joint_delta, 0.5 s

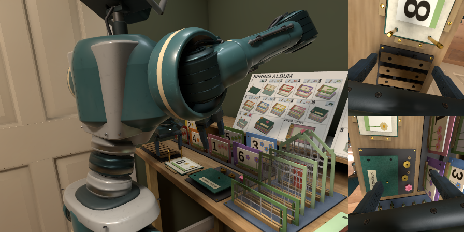R joints 108 18 -115 125 -102 69 18, 354 -38 150, 26 0 -97, 97 1 26, 94. L joints 92 54 -123 115 -103 62 -40, 380 244 35, 1 1 -100, -97 25 0, 110. Torso joints 405. Base. Camera -300 -516 409, 68 71 -20, 71 -70 -7

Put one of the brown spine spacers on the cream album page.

L478494497484487480499480 B500500500
